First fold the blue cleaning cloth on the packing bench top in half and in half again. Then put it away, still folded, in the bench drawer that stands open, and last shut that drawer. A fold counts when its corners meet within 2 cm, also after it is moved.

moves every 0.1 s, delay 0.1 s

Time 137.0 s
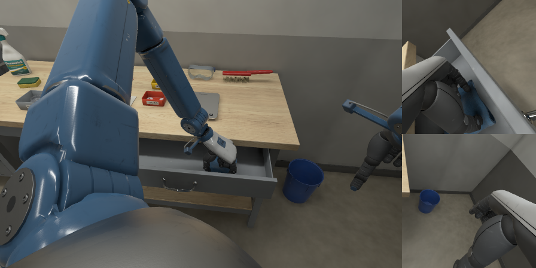C541 R613618348500600500578500562136t521484675i530648677m506649678r482650673l460647646e648578232 L517689397491599505403490520029t521469676i522398677m509438603r486443592l470444583e451524395

Lt501486498i501513498m500500495r500500496l501499496
Lt500496500i500504500m500500497
Lt500504502i499496502m500500499r500500499l501500500
L500498498t500512502i499489502m500500503r500500503l500500502
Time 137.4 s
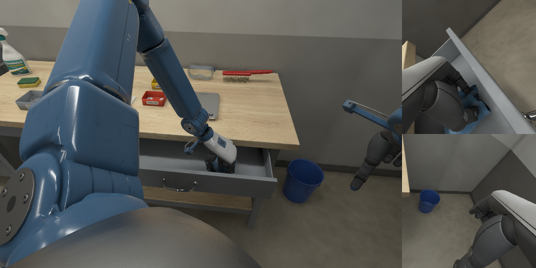C541 R613618348500600500578500562136t521484675i530648677m506649678r482650673l460647646e648578232 L517689397491599505403490520012t522457675i523409676m509439599r486443588l470443579e451524395

Lt499516502i498485502m500499507l500500504
Lt499514502i498486502m500498505r499500503l500500502
Li499489501m500500503r499500503l500500503
Lt500503500i499492501m500500501l500501502
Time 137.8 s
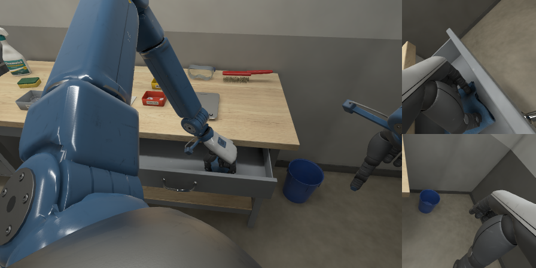C541 R613618348500600500578500562136t521484675i530648677m506649678r482650673l460647646e648578232 L517689397491599505403490520036t521474677i521395678m509438605r486443592l470444583e451524395

Lr500500502
hold
hold
Li500497500
Li500498500
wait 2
L498501499500500496500i500499500
L497502499499500492500
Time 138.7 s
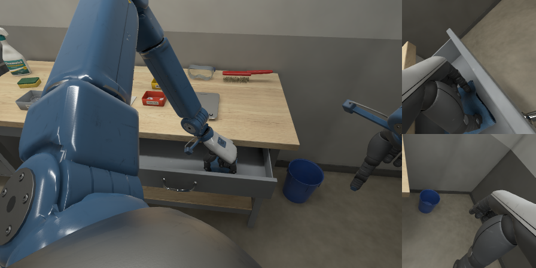C541 R613618348500600500578500562136t521484675i530648677m506649678r482650673l460647646e648578232 L517689397491599505403490521038t521474677i521392678m509438605r486443594l469444584e449525395

L496503500498500490500
L496503500498500489500
L495500500497500486500i501500500e476520500
L494497501496500483500e473522499
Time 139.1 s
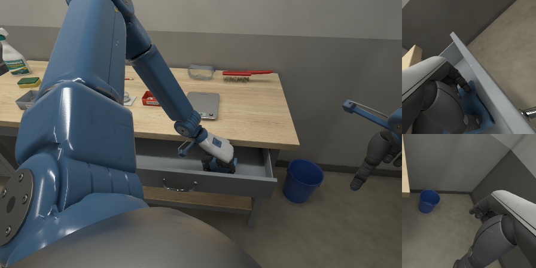C541 R613618348500600500578500562136t521484675i530648677m506649678r482650673l460647646e648578232 L517690397506600502402505521038t521475676i521392678m509438605r486443594l469444584e437532394

R500499499 L493496501496500481500t501499500e472525498
L493497501496500482500t501496500i500503500
L495499500497500488500t501492499i500507499m500500497r500499497l501500498
Lt501501500i499500500m499500500r500500501l501500500
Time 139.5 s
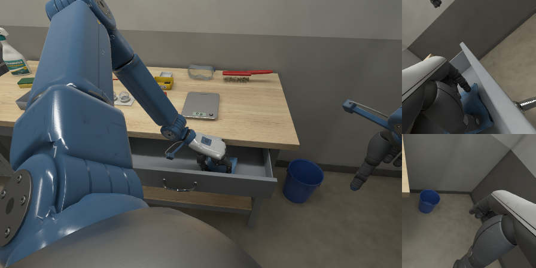C541 R613618348500600500578500562136t521484675i530648677m506649678r482650673l460647646e648578232 L516688398527596498406527520037t521473676i522392678m509438605r486443594l469444584e428537393

Li499498500m500500501r500500501
Lt500507501l500500501
R500499498 Lt500506501
L497501499500499498500t500507501
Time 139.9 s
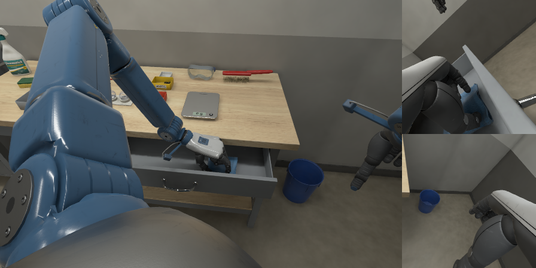C541 R613618348500600500578500562136t521484675i530648677m506649678r482650673l460647646e648578232 L516687398531595497407531520033t521470676i521393678m509438605r486443594l470444584e427539393

L495500500499499493500
L492500500498500490500t500500501i500502500
L491501500498500491500t500498501i500504500
L492502500499500493500t500497501i500504500
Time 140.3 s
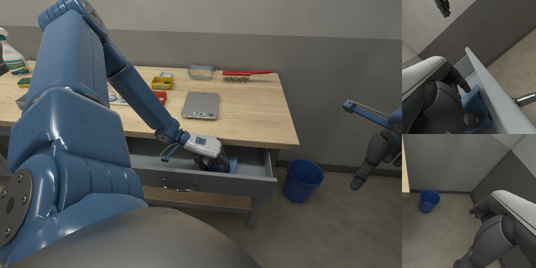C541 R613618348500600500578500562136t521484675i530648677m506649678r482650673l460647646e648578232 L515687398537593496409537519033t521470676i521393678m509438605r486443594l470444585e422542392

L494502500499500495500t500499500i500504500
L495502500499500496500t500499500i500504500
L496502500t500499501i500504500
L496502499i500504500
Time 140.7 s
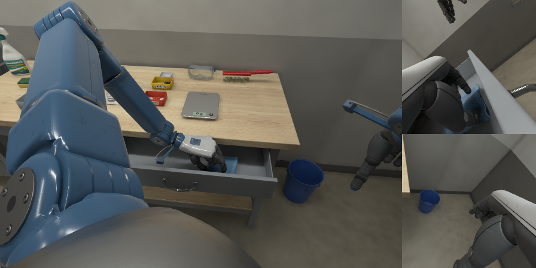C541 R613618348500600500578500562136t521484675i530648677m506649678r482650673l460647646e648578232 L513687398544590494412544518023t521462675i521398678m509438605r486443594l470444585e419546391

Li500504500
Lt500503501i500504500
Lt501501501i500502500
Lt502488497i502514497m500500497r500500497l501500498
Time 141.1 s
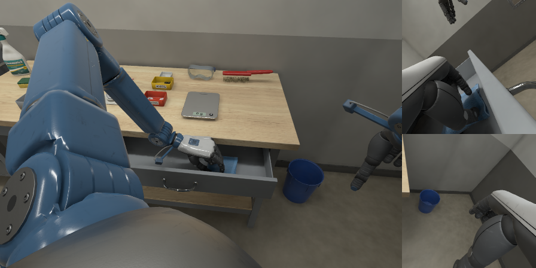C541 R613618348500600500578500562136t521484675i530648677m506649678r482650673l460647646e648578232 L512688398544589494412545518017t521458676i522402678m509438605r486443594l470444585e419547391

Lt503475492i504526492m500501495r500500496l501500496
Lt503471490i504531490r500500496l501499496
Lt501482494i502518494m500500495r500500496l501499496
L502498499501500504500t501490497i501510497m500500495r500500496l501499496
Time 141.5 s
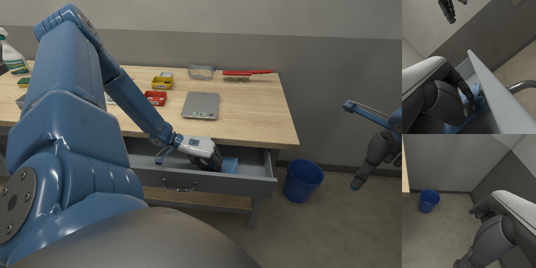C541 R613618348500600500578500562136t521484675i530648677m506649678r482650673l460647646e648578232 L512688398544589494412545518000t523442672i524421673m509439601r486443590l470444581e419547391

L504499498503500511500t501494499i501505499r500499496
L505499498504500515500t500499501i500501501m500500496r500499496l500499497
L504499497503500515500t499502502i499498502m500500496r500499496l500499497
L503500498503500513500t499504502i499497502m500500496r499499496l500499497
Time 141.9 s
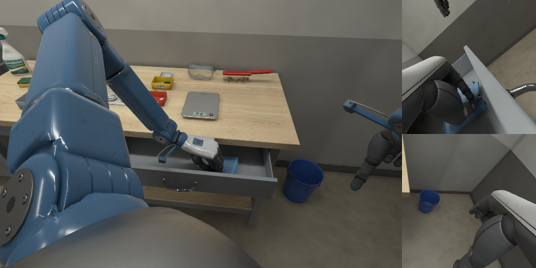C541 R613618348500600500578500562136t521484675i530648677m506649678r482650673l460647646e648578232 L513689398533594497408533519000t523442673i524420675m509439596r486442585l470443577e423542392

L503500498503500512500m500500497
L503500498502500509500t499506502i499496501m499500500r499500500l501500500
L504499498501500506500t499508502m500500503r500500505l500501502
L504500498501500504500t499513502i498492501m500500510r500501506l501502508
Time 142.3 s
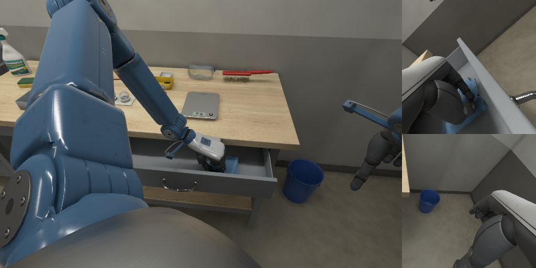C541 R613618348500600500578500562136t521484675i530648677m506649678r482650673l460647646e648578232 L513689398517598500403517520000t522443674i523418676m509438592r486442582l469442574e431535393

L504500498t499510502i499495502m500500508r500501510l501502506
L503500498501500502500t500513502i499493501l500501503
L503499498t500511502i499496501m499500503r500499504l500500503
L504499498t500515502i499492501m500500503r500499502
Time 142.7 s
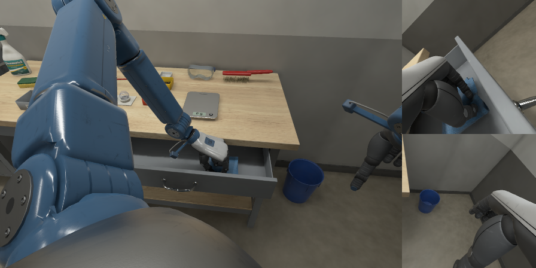C541 R613618348500600500578500562136t521484675i530648677m506649678r482650673l460647646e648578232 L515690398513599501403512520004t521451675i522412678m509439601r486443592l470444581e434533394

L503500498500500501500t500511502i499495501m500500503r500500501e511501503
L503501498t500513501i499493500m500499503l501500502e511499503
L503501498501500501500t500510501i499497500e510501503
L503501498t500512501i499494500e508503503
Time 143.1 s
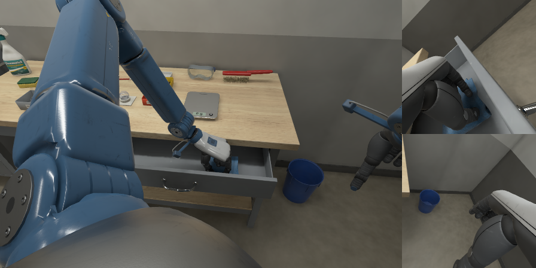C541 R613618348500600500578500562136t521484675i530648677m506649678r482650673l460647646e648578232 L517689398511599501403511520016t521460676i521406679m509438605r486443594l470444584e436532394

L502500498500500500500i500495500e505502502
L500499499499500496500t500514501i500491500
L498497499498500490500t500510501i500494500
L496496500497500486500t501512500i500493499
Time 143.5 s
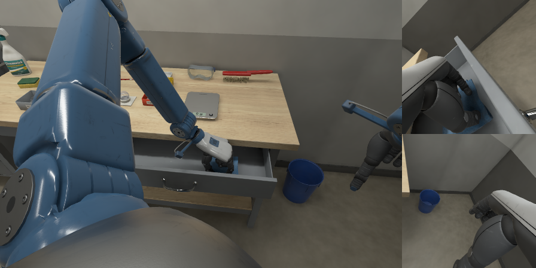C541 R613619348500600500578500562136t521484675i530648677m506649678r482650673l460647646e647578232 L518689397511599501403511520027t521467677i521400678m509438606r486443594l470444585e436533394

L496496500497500486500t501512500
L497497499498500490500t501515499i500495500
Lt501517499i500494501
L499500499t501518499i500492501
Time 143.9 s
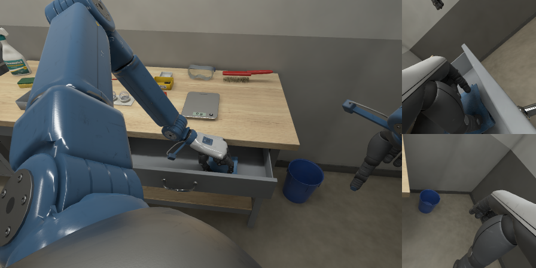C541 R613618348500600500578500562136t521484675i530648677m506649678r482650673l460647646e648578232 L518687397528596498406528519042t521479676i521392678m509438606r486443594l470444585e427538393

Lt501515499
Lt500511500
hold
Lt500505501
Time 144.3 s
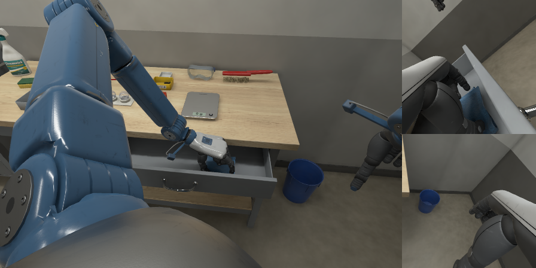C541 R613618348500600500578500562136t521484675i530648677m506649678r482650673l460647646e648578232 L518687397528596498406528519055t522488675i521385678m509438606r486443594l470444585e427538393

Lt500504501
Lt500503501
L498501499t500503501
L499495499t499502501
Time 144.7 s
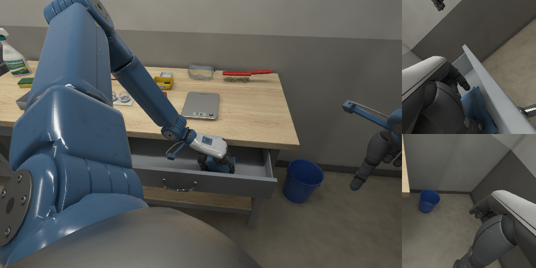C541 R613618348500600500578500562136t521484675i530648677m506649678r482650673l460647646e648578232 L518687397527596498406527519053t522486677i521385678m509438606r486443594l470444585e428538393

L499486499t499502500
L503480498500500499500t499501500
L508478497500499501500t499498500e511481499
L519483497501498506500t500495500
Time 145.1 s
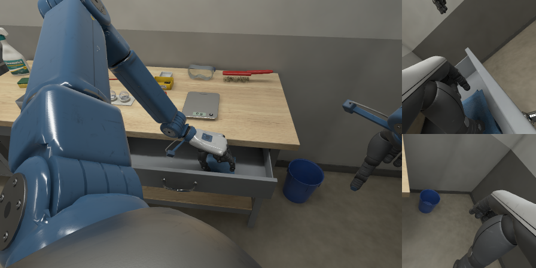C541 R613618348500600500578500562136t521484675i530648677m506649678r482650673l460647646e648578232 L519682397528596498406528519055t521488677i521385678m509438606r486443594l470444585e427534392

L530489497502497510500t500495500
L536495497503497512500
L536496496503496512500t500498500
L535496496503496511500
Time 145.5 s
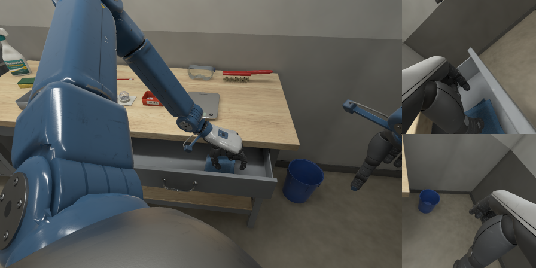C541 R613618348500600500578500562136t521484675i530648677m506649678r482650673l460647646e648578232 L530679397514599501402513516050t521483677i521385678m509438606r486443594l470444585e435528393

L534495496503496510500
L524496496503498507500
L511497497
hold
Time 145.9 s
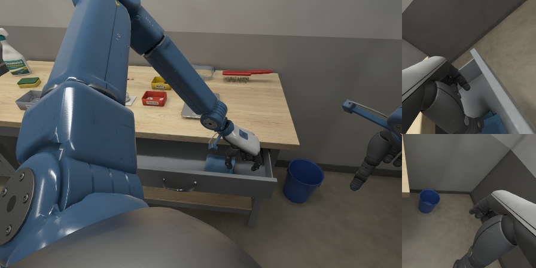C541 R613618348500600500578500562136t521484675i530648677m506649678r482650673l460647646e647578232 L540678396500600505401499512049t521482677i521385678m509438606r486443594l470444585e445528395

hold
L493500500502498499500i500501500
L487501501503496500500t500496500i500505500
L481502501504494500500t500493500i500508500e447539494
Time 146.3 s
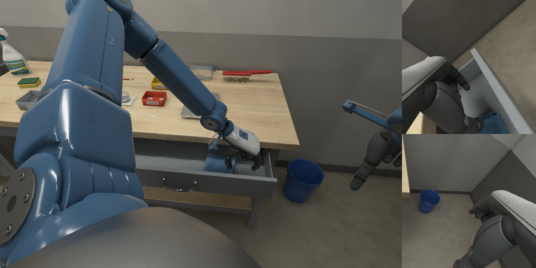C541 R613618348500600500578500562136t521484675i530648677m506649678r482650673l460647646e647578232 L539678396500600506401499510049t521482677i521386678m509438606r486443594l470444585e440531395

L479501503505494500500t500490500i500510500
L475502503506492501500t500489500i500506500e451538487
L473502504507492501500t500496500i500506500e453537484
L471502504508491501500t500497500e456534481
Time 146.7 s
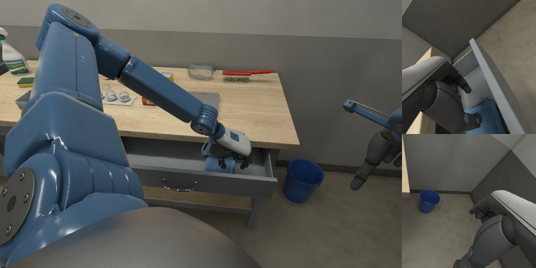C541 R613618348500600500578500562136t521484675i530648677m506649678r482650673l460647646e648578232 L529680399498599515400498499032t521470677i522396679m509438606r486443594l470444585e412552388

L471502504508491501500t500498499i500506499m500500499
L471502504508491501500t501490498i501511498m500500496r500499497l500500497
L478501502506494501500t500499500i499500500m499500500r500499500l500501500e470532478
L489500500i499497500m500500501r500500501e488516490
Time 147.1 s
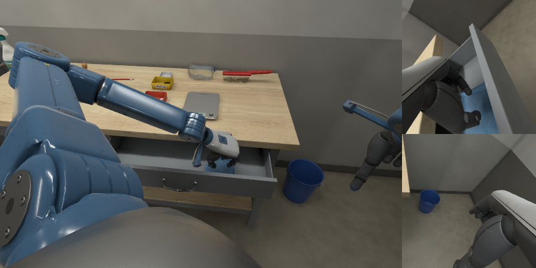C541 R613618348500600500578500562136t521484675i530648677m506649678r482650673l460647646e648579232 L519681401495597523401498488022t522465676i522404677m509438603r486443592l470444583e397565380

Le502499502
Lt500501500i499500500m500500501
Lt500498500i500501500
Lt501491499i501507499m500500498r500500498l501499499
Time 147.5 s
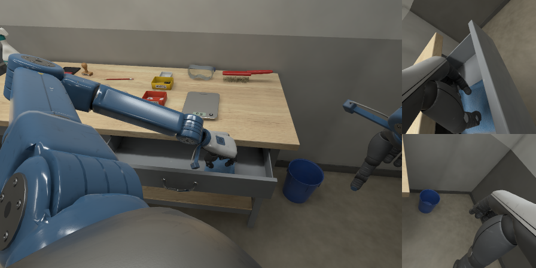C541 R613618348500600500578500562136t521484675i530648677m506649678r482650673l460647646e648578232 L518681401495597525401498487027t521468677i521400678m509438605r486443594l470445585e393570377

Lt500498500i500501500m500500501r499500500l500499500
Lt500496499i500504499m499500500r500500499
Lt500499500i500501500m500500501
Lt500501500i500499500r501500500l501500500
L499503499t500505501i500496501r500500501
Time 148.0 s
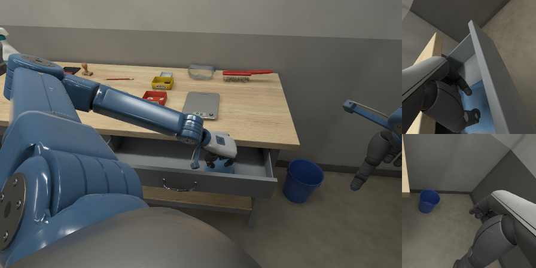C541 R613618348500600500578500562136t521484675i530648677m506649678r482650673l460647646e648578232 L518681401495597525401498487020t522462676i522404677m508438605r486443593l469444584e393570377

L499510499t499506501i499496501
L498515500t500504500
L498515499
L499513498
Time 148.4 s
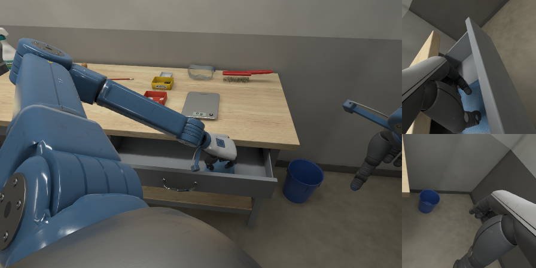C541 R613618348500600500578500562136t521484675i530648677m506649678r482650673l460647646e648578232 L518685402494597525401498487027t521467677i521400678m509438605r486443594l470444584e400562382

L499512498
L500509498
hold
L498502499501504500500e508494504
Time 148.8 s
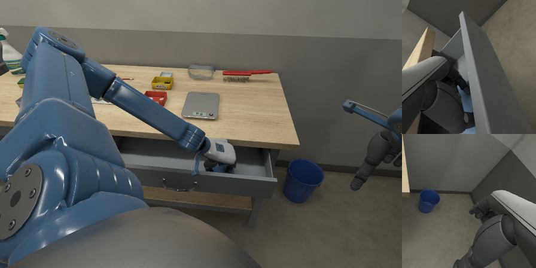C541 R613618348500600500578500562136t521484675i530648677m506649678r482650673l460647646e648578232 L518690401495597525401498487028t521468676i521400678m509438605r486443594l470444584e407559386

L498502501503511500500i501498500e511489505
L497501503504517500500t501499501
L497501503505518501500
L497501503505518500500
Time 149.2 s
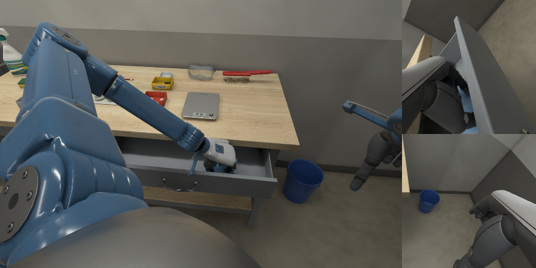C541 R613619348500600500578500562136t521484675i530648677m506649678r482650673l460647646e648579233 L519691402499596529400499500027t521468676i521401678m509438605r486443594l470444584e408556387

L497502503504519500500i500497500
L496502504504519500500
L496501504504518499500t501501500
L497497503503513499500i500497501
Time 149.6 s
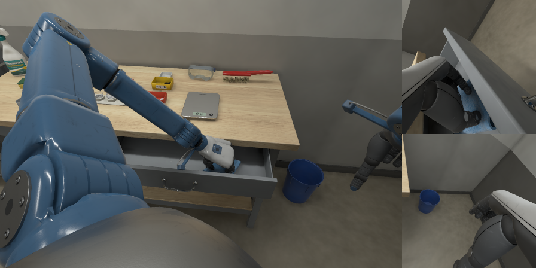C541 R613619348500600500578500562136t521484675i530648677m506649678r482650673l460647646e648579233 L519691404509593535404498529026t521467677i521399677m509438605r486443594l470444584e411550388

L497490502502507500500t501502500
L498483500
L499480499t500502500
L500483498499496500500i500502500
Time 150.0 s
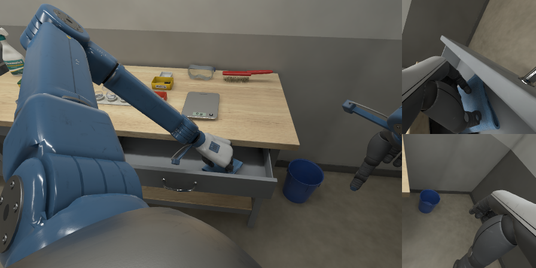C541 R613619348500600500578500562136t521484675i530648677m506649678r482650673l460647646e648579232 L518688404513592536407498538029t522468677i522397678m509438605r486443594l470444584e411546387

L502490498497489501500
L503496497495484501500t499500500
L503498496495483501500
L503498497496483500500
